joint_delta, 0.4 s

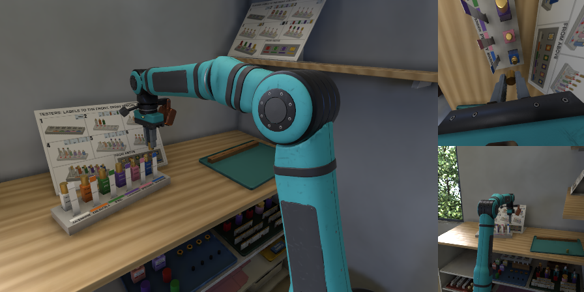R joints -23 13 84 -1 82 80, 736 285 154, 0 -1 -100, 84 54 -1, 19. Camera -93 339 488, 86 -34 -38, -35 -94 5

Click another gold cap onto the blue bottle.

R486510488504501514481
